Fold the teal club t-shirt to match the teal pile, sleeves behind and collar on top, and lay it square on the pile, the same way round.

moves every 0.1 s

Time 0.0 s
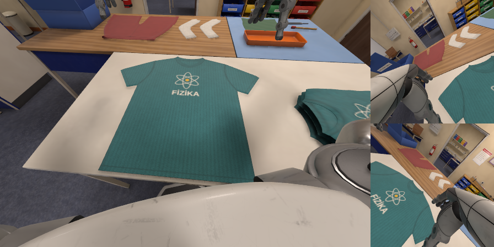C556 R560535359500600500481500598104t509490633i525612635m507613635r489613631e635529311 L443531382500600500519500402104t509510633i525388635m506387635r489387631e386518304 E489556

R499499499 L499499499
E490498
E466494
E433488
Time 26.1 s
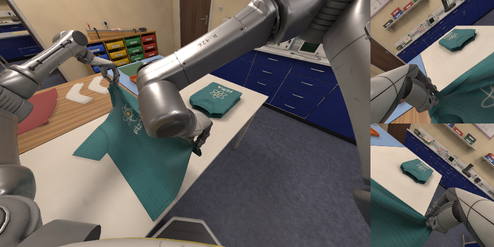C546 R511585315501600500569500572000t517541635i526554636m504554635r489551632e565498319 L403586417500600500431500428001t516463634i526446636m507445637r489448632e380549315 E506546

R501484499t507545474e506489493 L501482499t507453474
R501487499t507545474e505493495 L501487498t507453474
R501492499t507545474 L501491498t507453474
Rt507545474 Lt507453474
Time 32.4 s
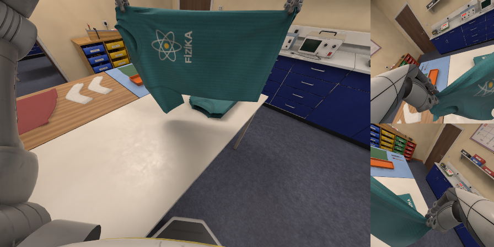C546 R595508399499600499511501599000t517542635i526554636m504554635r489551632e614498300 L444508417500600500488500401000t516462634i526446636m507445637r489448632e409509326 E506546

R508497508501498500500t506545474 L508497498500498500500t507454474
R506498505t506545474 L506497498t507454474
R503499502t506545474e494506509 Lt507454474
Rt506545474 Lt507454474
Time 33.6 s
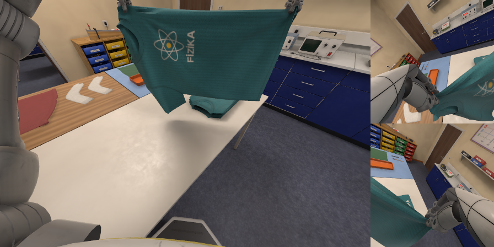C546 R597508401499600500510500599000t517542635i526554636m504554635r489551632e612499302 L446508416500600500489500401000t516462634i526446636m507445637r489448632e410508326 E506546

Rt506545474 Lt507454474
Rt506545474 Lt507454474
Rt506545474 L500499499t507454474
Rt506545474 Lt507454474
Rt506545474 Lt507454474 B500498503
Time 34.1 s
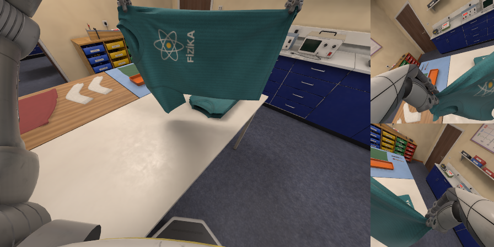C546 R597508401499600500510500599000t517542635i526554636m504554635r489551632e612499302 L446508417500600500490500401000t516462634i526446636m507445637r489448632e410508326 E506546

Rt506545474 Lt507454474 B499494511
Rt506545474 Lt507454474 B499488522
Rt506545474 Lt507454474 B499482532
Rt506545474 Lt507454474 B498477542
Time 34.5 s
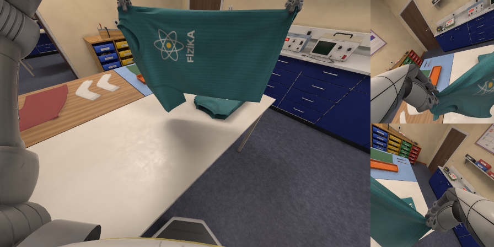C546 R597508401500600500510500599000t517542634i526554636m504554635r489551632e612499301 L446508416500600500489500401000t516462634i526446636m507445637r489448632e411508328 E506546

Rt506545474 Lt507454474 B498472551
Rt506545474 Lt507454474 B498468559
Rt506545474 Lt507454474 B498464566
Rt506545474 Lt507454474 B498461572
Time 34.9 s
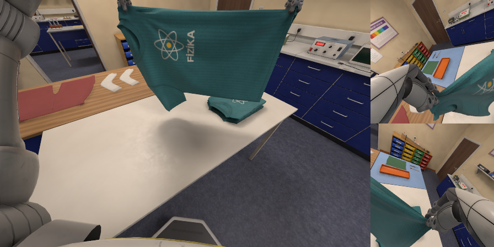C546 R597508401499600500510500599000t517542634i526554636m504554635r489551632e612499300 L446508417500600500490500401000t517462634i526446636m507445637r489448632e411508329 E506546

R500499498t506545474 Lt507454474 B499458577
Rt506544474 Lt507454474 B499457579
Rt506544474 Lt507454474 B498456581
Rt506544474 Lt507454474 B498455582
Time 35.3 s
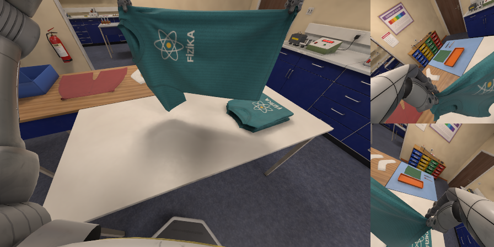C546 R597508401499600500510500599000t517542634i526554636m504554635r489551632e612499300 L446508417500600500489500401000t517461634i526446636m507445637r489448632e411508330 E506546

Rt506544474 Lt507454474 B498456581
Rt506544474 Lt507454474 B498458578
Rt506544474 Lt507454474 B498460573
Rt506544474 Lt506455475 B499463568
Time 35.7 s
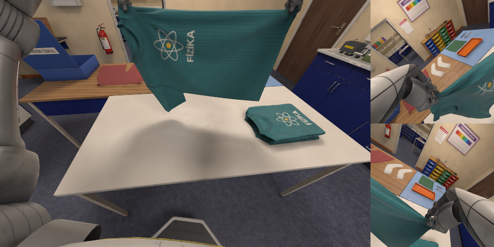C546 R597508401499600500510500599000t517542634i526554636m504554635r489551632e612499300 L446508417500600500490500401000t517461634i526446636m507445637r489448632e411508329 E506546

Rt506544474 Lt506455475 B499466561
Rt506544474 Lt506455475 B498471553
Rt506544474 Lt506455475 B498476545
Rt506544474 Lt506455475 B499481536
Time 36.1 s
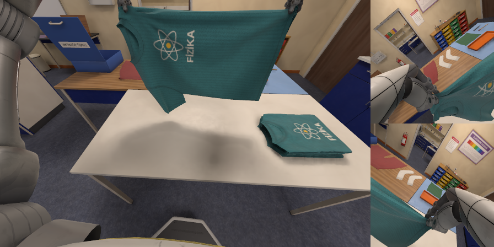C546 R597508401499600500510500599000t517543634i526554636m504554635r489551632e612499301 L446508417500600500490500401000t517460634i526445636m507445637r489448632e410508328 E506546

Rt506544474 Lt506455475 B499486526
Rt506544474 Lt506455475 B499492515
Rt506544474 Lt506455475
Rt506544474 Lt506455475
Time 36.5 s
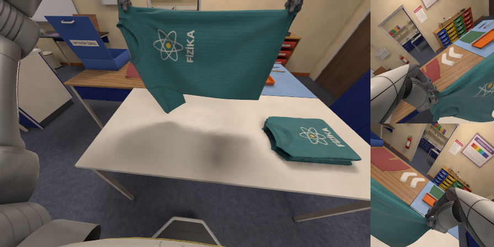C546 R597508401499600500510500599000t517543634i526554636m504554636r489551632e612499302 L446508417500600500490500401000t517460634i526445636m507445637r489448632e410508326 E506546

Rt506544474 Lt506455475
Rt506544474 Lt506455475
Rt506544474 Lt506455475
Rt506544474 Lt506455475
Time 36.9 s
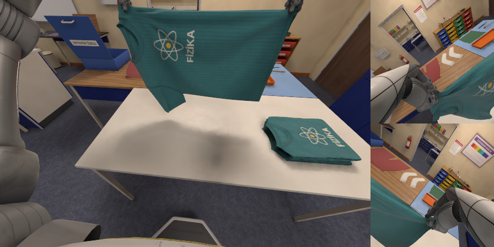C546 R597508401499600500510500599000t517543634i526554636m504554635r489551632e612499302 L446508417500600500490500401000t517460634i526445636m507445637r489448632e410508326 E506546

Rt506544474 Lt506455475
Rt506544474 Lt506455475
Rt506544474 Lt506455475
Rt506544474 Lt506455475
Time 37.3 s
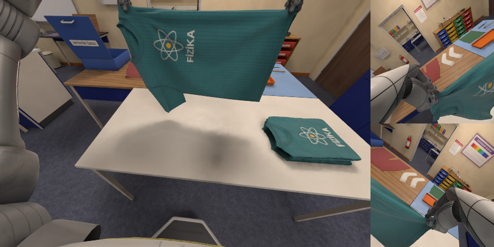C546 R597508401499600500510500599000t517543634i526554636m504554635r489551632e612499302 L446508417500600500490500401000t517460634i526445636m507445637r489448632e410508326 E506546

Rt506544474 Lt506455475
Rt506544474 Lt506455475
Rt506544474 Lt506455475
Rt506544474 Lt506455475
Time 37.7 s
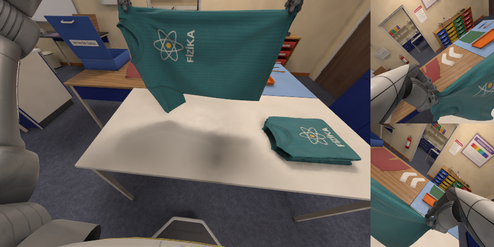C546 R597508401499600500510500599000t517543634i526554636m504554636r489551632e612499302 L446508417500600500490500401000t517460634i526445636m507445637r489448632e410508326 E506546

Rt506544474 Lt506455475
Rt506544474 Lt506455475
Rt506544474 Lt506455475
Rt506544474 Lt506455475
Rt506544474 Lt506455475
Rt506544474 Lt506455475
Rt506544474 Lt506455475
R500500497t506544474 L500500498t506455475
R500502495t506544474 L499502497t506455475
R500504494500500499500t506544474 L498505495t506455475
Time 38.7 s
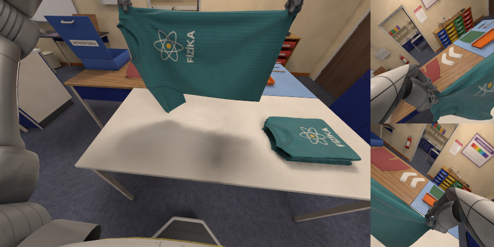C546 R597509401500600500510500599000t517543634i526554636m504554636r489551632e613499302 L446508416500600500489500401000t517460634i526445636m507445637r489448632e410509326 E506546

R500506493t506544474 L498507494t506455475
R499509492t506544474 L499509493t506455475
R499511492t506544474 L499511492499500500500t506455475
R499513491499500501500t506544474 L499513491t506455475
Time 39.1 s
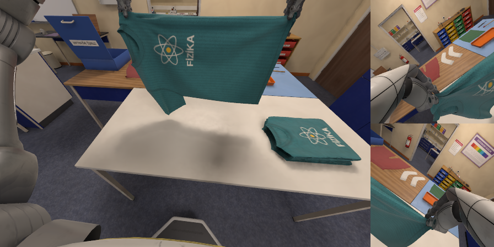C546 R597513398501600500510500599000t517543634i526554636m504554636r489551632e618501299 L446513414500600500490500401000t517460634i526445636m507445637r489448632e405512325 E506546

R499514488t506544474 L499514489499500500500t506455475
R499515485498500500500t506544474 L498515486499500500500t506455475
R499514482498500500500t506544474 L497515482498500500500t506455475
R498515481498499500500t506544474 L497515480497500500500t506455475
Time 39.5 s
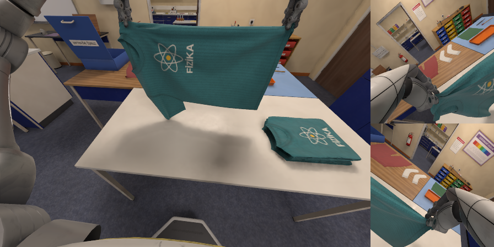C546 R597519393500600498511502599000t517543634i526554636m504554636r489551632e624504295 L445519409499600499490499401000t517460634i526445636m507445637r489448632e398516323 E506546

R498515480498499501500t506544474 L498515480t506455475
R498516480497500501500t506544474 L498516480498500500500t506455475
R498516480t506544474 L498516480497500500500t506455475
R498515480498500500500t506544474 L497516480497500500500t506455475
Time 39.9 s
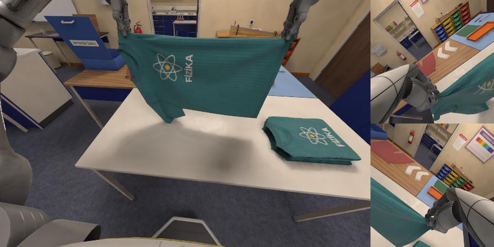C546 R596527385500600495511505599000t517543634i526554636m504554636r489551632e630507290 L445527401499600496490496401000t517460634i526445636m507445637r489448632e391520320 E506546

R498515480497500501500t506544474 L497516480497500500500t506455475
R498516479497500501500t506544474 L498515480t506455475e488505492
R498516480t506544474 L498516480497500500500t506455475e488504491
R498515480498499500500t506544474 L498516480t506455475
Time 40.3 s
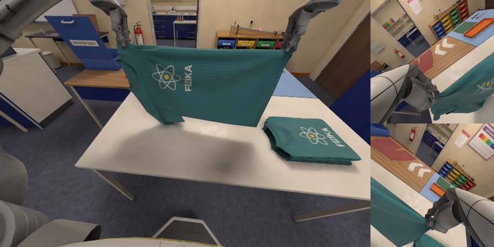C546 R595534377499600493511507599000t517543634i526554636m504554636r489551632e636509285 L444534393499600493490492401000t517460634i526445636m507445637r489448632e385522315 E506546

R498515480497499500500t506544474 L497515480498500500500t506455475
R498515480497500501500t506544474 L497516480497500500500t506455475
R498516480497500501500t506544474 L497516480497500500500t506455475
R498516480t506544474 L497516480497500500500t506455475
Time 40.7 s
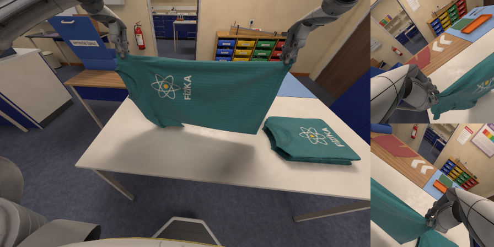C546 R594541369499599489510511599000t517543634i526554636m504554635r489551632e640512280 L443541385499599490490490401000t517460634i526445636m507445637r489448632e379525311 E506546

R498515480498500500500t506544474 L498515480t506455475
R499515480497500500500t506544474 L498516480498500500500t506455475
R498516480497500500500t506544474 L498516480497500500500t506455475
R498516480498500501500t506544474 L497516480497500500500t506455475
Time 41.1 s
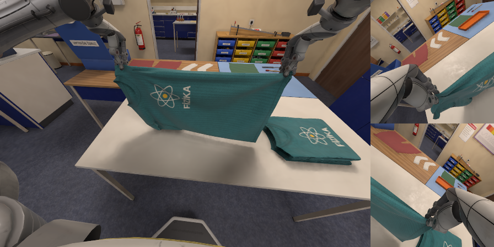C546 R593547362499599487510513599000t517543634i526554636m504554635r489551632e643514275 L442547378498599487490487401000t517460634i526445636m507445637r489448632e374527306 E506546

R498516480498500501500t506544474 L497515480497500500500t506455474
R498515480497500500500t506544474 L498516480t506455474
R498515480t506544474 L498516480498500500500t506455475
R498516480498500500500t506544474 L497516481497500500500t506455475
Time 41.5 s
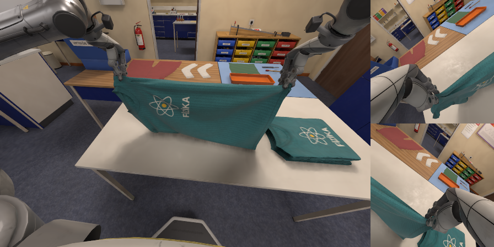C546 R592555353499599484511516598000t517543634i526554636m504554635r489551632e646516270 L441556368498599484490484402000t517460634i526445636m507445637r489448632e370528301 E506546

R498516480497500501500t506544474 L497515481t506455475
R499516480497500501500t506544474 L498516480498500501500t506455474
R498516480t506544474e504501490 L498516480498501501500t506455474
R498516481498499500500t506544474e503500491 L498516480497500500500t506455474
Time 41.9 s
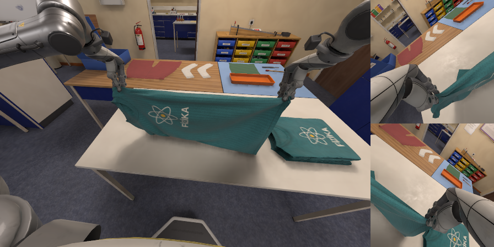C546 R591563345498598481511519598000t517543634i526554636m504554635r489551632e649517265 L440563360497598481490481402000t517460634i526446636m507445637r489448632e366529296 E506546

R498515481497499500500t506544474 L497516480497500500500t506455475
R498515481497500500500t506544474 L497516481t506455475
R498515481t506544474 L498515481498500500500t506455474
R498515481498500501500t506544474 L498515481497500500500t506455474
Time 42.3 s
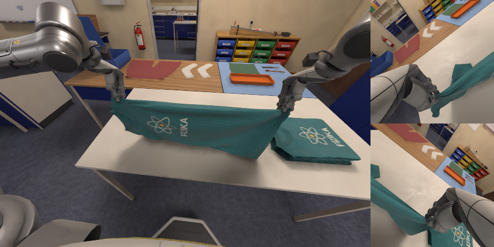C546 R591569338498597478510522597000t517543634i526554636m504554635r489551632e650518261 L440569354497598478490478403000t517460634i526446636m507445637r489448632e363529290 E506546

R499514482t506544474 L498513483t506455474
R499513484498500500500t506544474 L498512485498500500500t506455474
R499511486498500500500t506544474 L498511486t506455474
R499509488t506544474 L498509488499500500500t506455474
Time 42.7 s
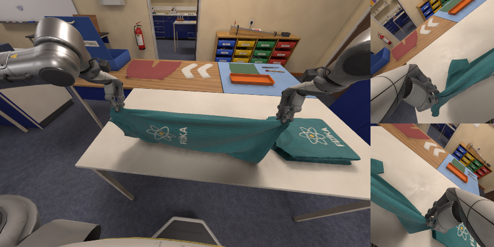C546 R590576330498597475510525596000t517543634i526554636m504554635r489551632e652519258 L439576346497597475490475404000t517460634i526446636m507445637r489448632e361530287 E506546

R499507490499500500500t506544474 L499507490499500500500t506455474
R500506492499500500500t506544474 L499506491t506455474
R500505493t506544474 L499505493499500500500t506455474
R500503495t506544474 L499503495t506455474
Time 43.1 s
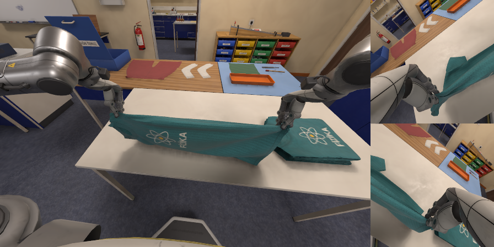C546 R590579327497597474510526596000t517543634i526554636m504554635r489551632e652519256 L439579343497597474490474404000t517460634i526446636m507445637r489448632e360529284 E506546

R500500497t506544474 Lt506455474
Rt506544474 Lt506455474
Rt506544474 Lt506455474
Rt506544474 Lt506455474
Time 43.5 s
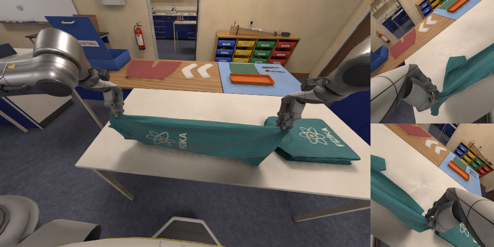C546 R590579326497597474510526596000t517543634i526554636m504554635r489551632e653519256 L439579342497597474490474404000t517460634i526446636m507445637r489448632e360529284 E506546

Rt506544474 Lt506455474
Rt506544474 Lt506455474
Rt506544474 Lt506455474
Rt506544474 Lt506455474
Rt506544474 Lt506455474
Rt506544474 Lt506455474
Rt506544474 Lt506455474
R500500500t506544474 L500500500t506455474
R500502502t506544474 L500501502t506455474
R501503503t506544474 L500502504t506455474
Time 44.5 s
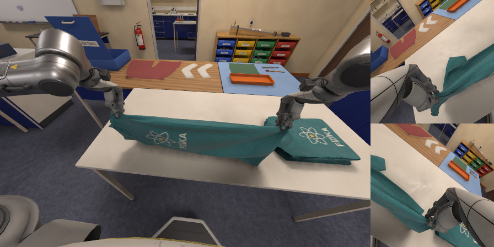C546 R590580327497597474510526596000t517543634i526554636m504554635r489551632e652520256 L439580343497597474490474404000t517460634i526446636m507445637r489448632e360530285 E506546

R501504505t506544474 L500504505500501501500t506455474
R501506506t506544474 L501506507t506455474e502504508
R501507507t506544474 L501507508t506455474
R501508508t506544474 L501508510t506455474
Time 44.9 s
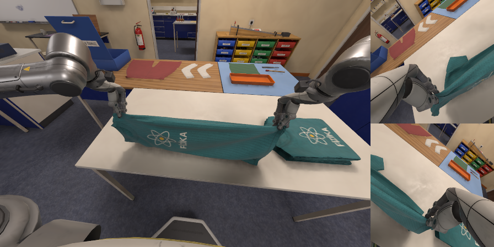C546 R590582330497596474510526596000t517543634i526554636m504554635r489551632e652521258 L439582346496596474490474404000t517460634i526446636m507445637r489448632e361531287 E506546

R502509510t506544474 L501510512501500500500t506455474
R502511512t506544474 L502511514t506455474
R502512513501500500500t506544474 L502512515t506455474
R502513513t506544474 L502513515501501500500t506455474
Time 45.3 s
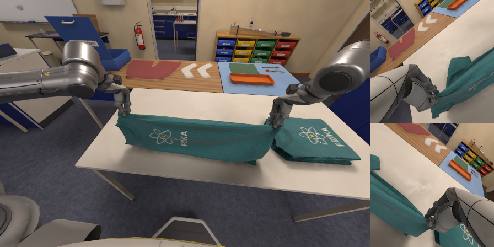C546 R591588336497597474510526596000t517543634i526554636m504554635r489551632e652523263 L440588353496597474489474404000t517460634i526446636m507445637r489448632e363536292 E506546

R502513513t506544474 L502513515t506455474
R502512513501501500500t506544474 L502513515t506455474
R502512513t506544474 L502512516t506455474
R502513514t506544474e497503512 L502512516501500499500t506455474
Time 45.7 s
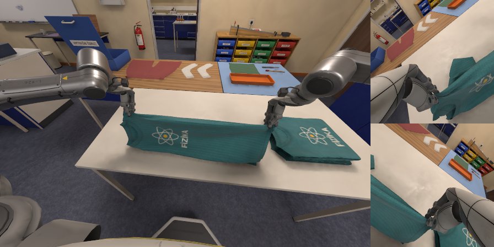C546 R592594342497597474511526596000t517543634i526554636m504554635r489551632e651526267 L441594360496597475489475404000t517460634i526446636m507445637r489448632e365541297 E506546

R502513514501500500500t506544474 L502513516t506455474
R502512514t506544474 L501513516501501500500t506455474
R502513513t506544474 L501513515t506455474
R502513513501501500500t506544474 L502513515502500500500t506455474
